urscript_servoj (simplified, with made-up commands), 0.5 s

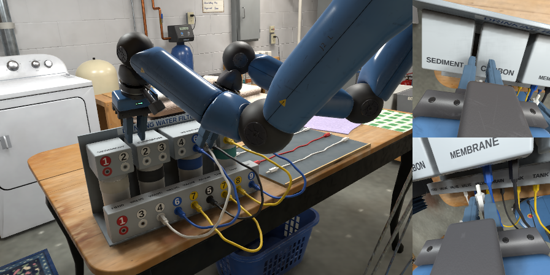R joints -38 22 97 -2 -96 62, 523 119 201, 34 22 -91, -35 -87 -34, 14. L joints 5 30 91 9 -102 -23, 658 227 231, 33 -13 -94, -37 -93 0, 22. Torso joints 698. Base. Camera 45 728 485, 58 -75 -33, -80 -60 -5
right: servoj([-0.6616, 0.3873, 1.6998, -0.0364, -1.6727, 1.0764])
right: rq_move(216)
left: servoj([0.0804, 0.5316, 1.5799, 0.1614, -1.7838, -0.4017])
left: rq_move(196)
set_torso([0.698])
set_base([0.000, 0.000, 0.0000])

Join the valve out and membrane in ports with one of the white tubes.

right: servoj([-0.6199, 0.4942, 1.4436, 0.0966, -1.5863, 1.0315])
right: rq_move(254)
left: servoj([0.0802, 0.5301, 1.5835, 0.1616, -1.7852, -0.4014])
set_base([0.000, 0.000, 0.0001])
